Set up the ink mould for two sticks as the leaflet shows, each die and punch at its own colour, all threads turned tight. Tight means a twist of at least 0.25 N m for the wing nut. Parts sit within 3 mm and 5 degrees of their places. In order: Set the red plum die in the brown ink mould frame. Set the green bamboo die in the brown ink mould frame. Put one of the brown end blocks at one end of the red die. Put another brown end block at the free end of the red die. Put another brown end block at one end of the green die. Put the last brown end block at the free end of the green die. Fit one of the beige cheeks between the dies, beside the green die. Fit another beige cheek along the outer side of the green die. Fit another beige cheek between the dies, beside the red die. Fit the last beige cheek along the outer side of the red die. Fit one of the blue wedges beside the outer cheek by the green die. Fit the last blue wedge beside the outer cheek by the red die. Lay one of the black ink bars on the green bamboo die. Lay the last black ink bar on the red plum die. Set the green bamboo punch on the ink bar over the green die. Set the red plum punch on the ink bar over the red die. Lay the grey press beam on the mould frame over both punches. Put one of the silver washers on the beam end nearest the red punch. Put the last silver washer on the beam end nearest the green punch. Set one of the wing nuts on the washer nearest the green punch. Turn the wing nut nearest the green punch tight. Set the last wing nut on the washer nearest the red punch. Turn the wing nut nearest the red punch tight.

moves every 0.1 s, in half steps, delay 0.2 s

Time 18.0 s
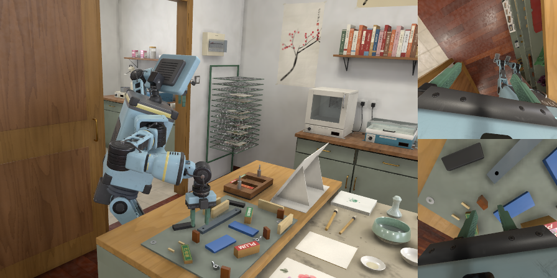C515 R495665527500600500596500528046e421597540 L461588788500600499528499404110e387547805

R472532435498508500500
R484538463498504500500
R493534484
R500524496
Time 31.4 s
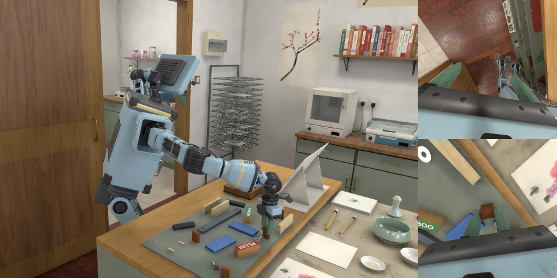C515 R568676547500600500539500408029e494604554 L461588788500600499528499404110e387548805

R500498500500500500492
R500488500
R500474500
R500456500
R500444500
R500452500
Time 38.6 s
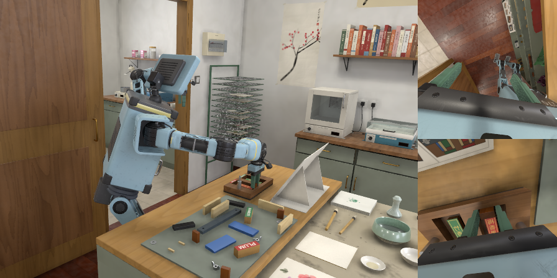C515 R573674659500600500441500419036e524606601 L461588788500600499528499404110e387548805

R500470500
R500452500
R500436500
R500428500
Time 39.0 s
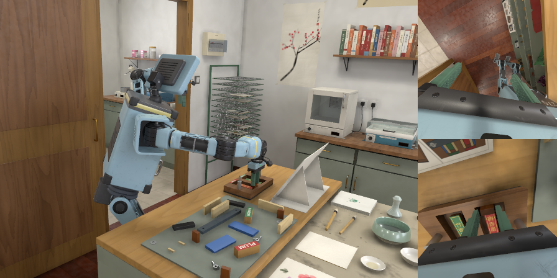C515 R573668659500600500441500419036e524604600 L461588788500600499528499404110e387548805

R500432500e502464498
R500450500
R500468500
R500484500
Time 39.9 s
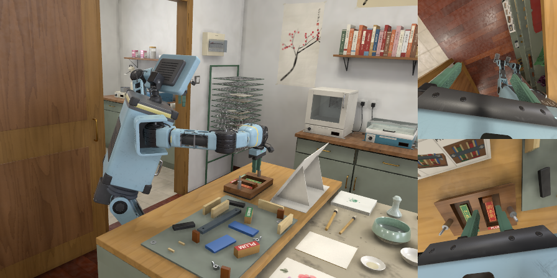C515 R572652659500600500441500419036e524596599 L461588788500600499528499404110e387548805

B473483509
R494494492 B474484508
B484490504
B491494502
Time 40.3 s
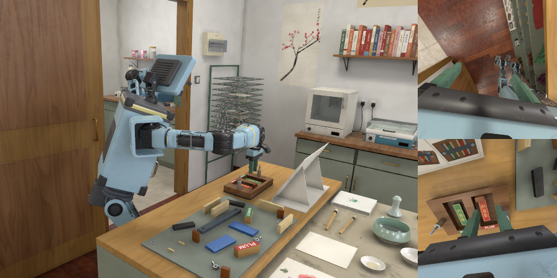C515 R565651653500600501443501418036e518596593 L450588780500600500530499405110e377548796

B486491504
B477486507
B473484508
B480488506
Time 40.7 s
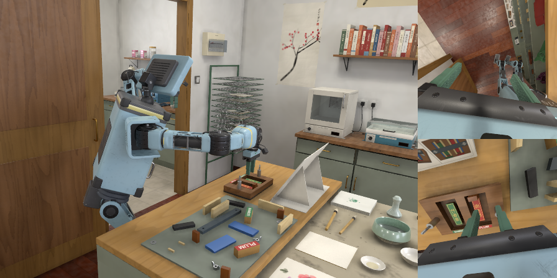C515 R562652651500600500444500417036e514596588 L446589777499600499531499405110e370548789

hold
hold
hold
hold
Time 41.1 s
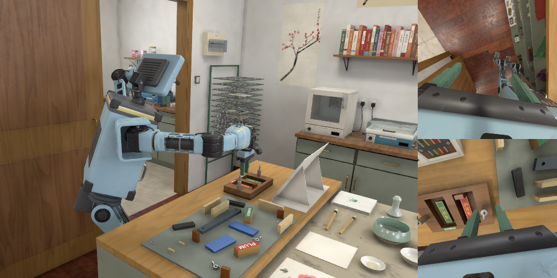C515 R557652647500600500445500416036e511596585 L440588771500600499532499405110e365548784

hold
hold
hold
hold
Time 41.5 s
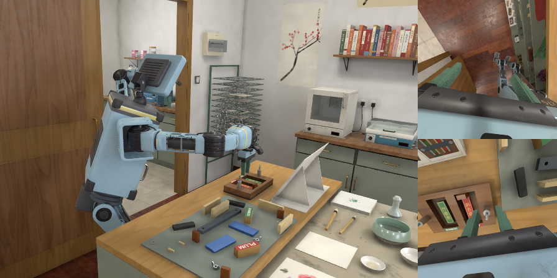C515 R556651646500600501445501417036e511596585 L439588770500600500532499405110e365548784

hold
hold
R491500482500494500500
R482504465500488500504
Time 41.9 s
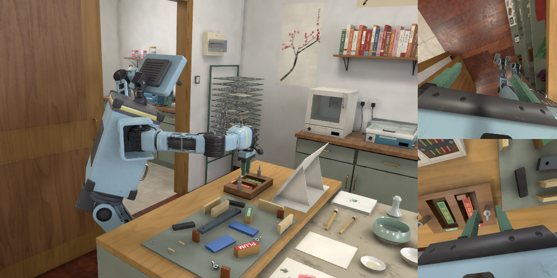C515 R557651647500600500445500416036e511596585 L440588771500600499532499405110e365548784

R466506436500480500500
R453506412500470500505
R444508397500464500500
R442512393500464502500
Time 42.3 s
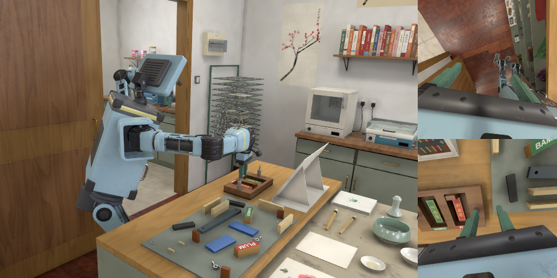C515 R550652634501600500458500409044e506597570 L440588771500600499532499405110e365548784

R440516391500464502500e436500399
R442516391500462500500
R440514389500462500500
R440516389498462502503
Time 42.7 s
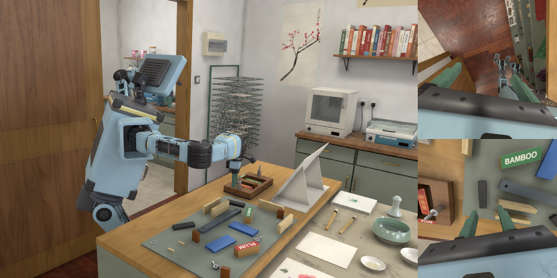C515 R537656610501600501486501401044e492597547 L440588771500600499532499405110e365548784

R442516391498464502500
R442516393500464502500
R442516391500462500500
R442516391500462500500
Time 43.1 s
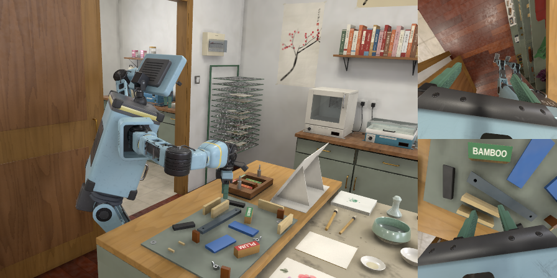C515 R522660583500600501517501402047e471598530 L440588771500600499532499405110e365548784

R442516391498462500500
R442516391498462500500e392498470
R442516391500462502500e393498478
R442516393500464502500e395500486
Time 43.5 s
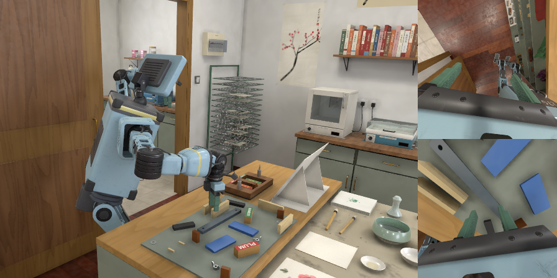C515 R510663562501600500541500409047e446597520 L440588771500600499532499405110e365548784

R444516399498466500500
R451516411498468500500
R466514436500476500500
R482512463500486500500
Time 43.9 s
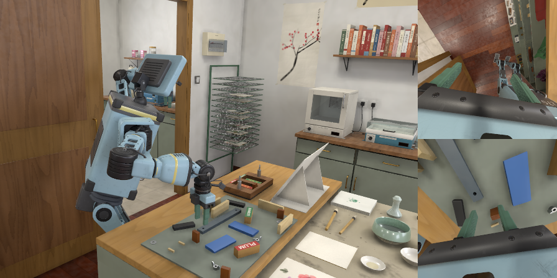C515 R498666540500600500563500423047e426596519 L440588771500600499532499405110e365548784

R493506484
hold
R500500500
hold
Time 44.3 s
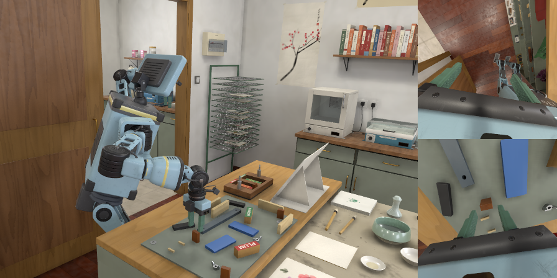C515 R496668535500600500568500427047e423596519 L440588771500600499532499405110e365548784

hold
R500506502500498500500
R500514504
R500526504500498500500
R500534502500498500500
R500530502e508508500
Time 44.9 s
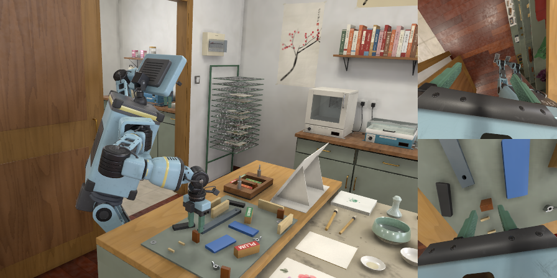C515 R496670536500600500569500427047e424596519 L440588771500600499532499405110e365548784

R500522502
R500512500
hold
hold
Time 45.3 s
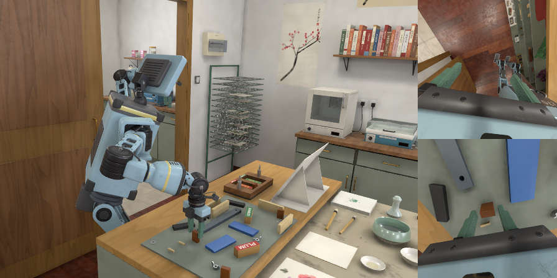C515 R496676536500600500569500428047e425597519 L440588771500600499532499405110e365548784

R500500500500500500478
hold
hold
hold
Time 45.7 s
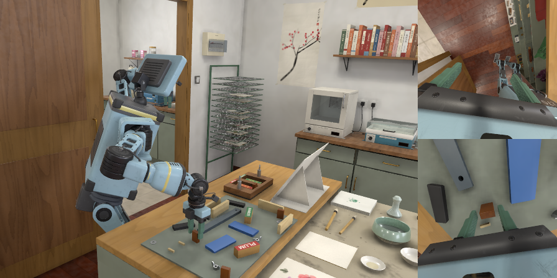C515 R496676536500600500569500428032e425597519 L440588771500600499532499405110e365548784

R500500500500500500492
hold
R500498500
R500488500500500500504
R500474500
R500456500
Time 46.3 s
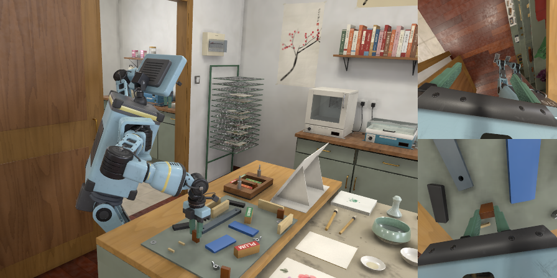C515 R496675536500600500569500428029e425596519 L440588771500600499532499405110e365548784

R500444500
R500452500e490502501
R500468500
R500484500
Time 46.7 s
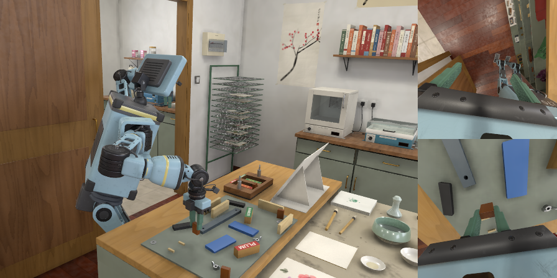C515 R496665536500600500569500428029e422596519 L440588771500600499532499405110e365548784

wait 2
R500500500
R500498502
R507496514500504500500
R514492531500508500500
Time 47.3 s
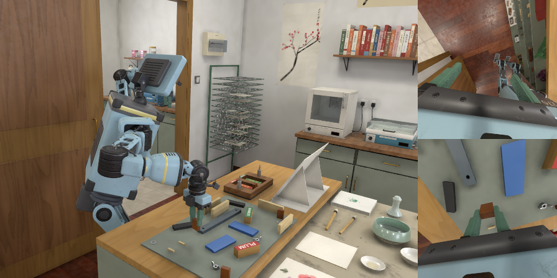C515 R496663536500600500569500428029e422596519 L440588771500600499532499405110e365548784

R523486561500516500500
R533482588500526500500
R538482604500530500500
R542484612500532500500e597512509
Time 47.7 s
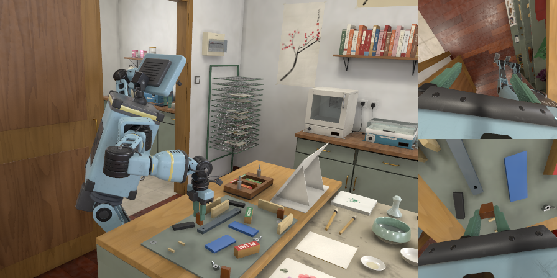C515 R501660549500600500560500420029e430596519 L440588771500600499532499405110e365548784

R542484614500532502500
R542484614502532500500
R542484612502532500500
R542484614502534500500
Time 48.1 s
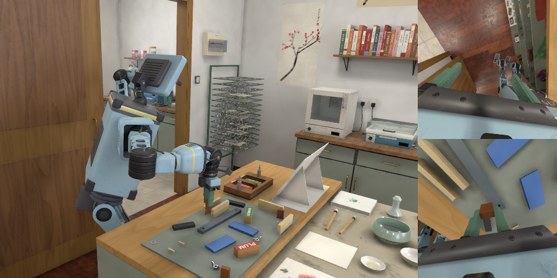C515 R511656576500600500536500407029e453597522 L440588771500600499532499405110e365548784

R542484614500534500500
R542484614500534500500
R542484614500532500500e600494571
R542484614502532498500
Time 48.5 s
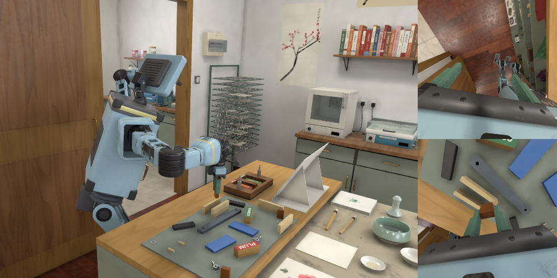C515 R519653598499600500515500401029e478598534 L440588771500600499532499405110e365548784

R542482612502532498500
R542484612500532500500
R542484612500532500500
R542486614500534500500
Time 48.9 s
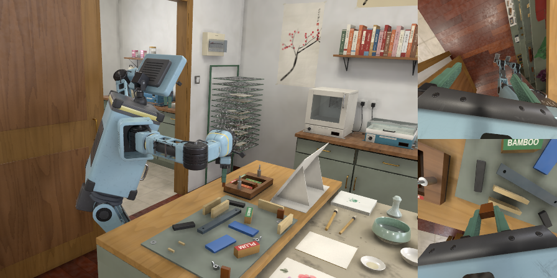C515 R529649623500600500491500400029e497597553 L440588771500600499532499405110e365548784

R542490614502534498500e552488607
R542492614502532498500
R542496612500532498500
R542500612500532500500
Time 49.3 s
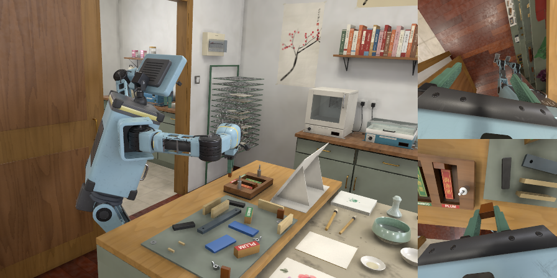C515 R538646648500600500466500406029e509595577 L440588771500600499532499405110e365548784

R540506606502530500500
R535512594502526498500
R526524567500518498500
R516538537500510498500e498510544
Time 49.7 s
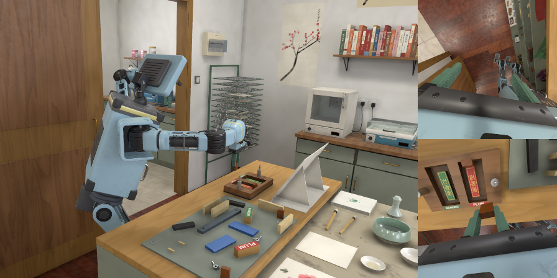C515 R547647671499600500445500416029e513596602 L440588771500600499532499405110e365548784

R509550514
R504552502
R500554498
R500550500
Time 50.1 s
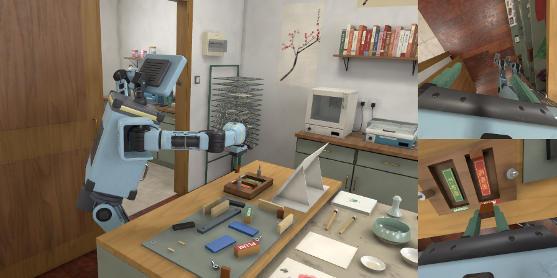C515 R549657676500600500442500419029e513600609 L440588771500600499532499405110e365548784

R500536500500502500500
R500522500
R500510500
hold
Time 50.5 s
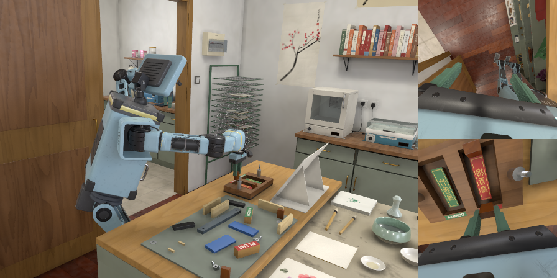C515 R549665676500600500441500419029e512604609 L440588771500600499532499405110e365548784

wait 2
R500502498
R500506498
R502508498
R502508500
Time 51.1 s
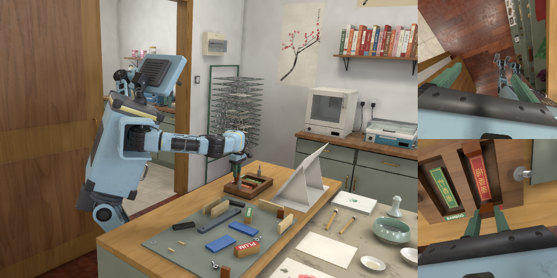C515 R549666676500600500441500419029e512605609 L440588771500600499532499405110e365548784

R500508502
R498508502
R498506500
R498504500
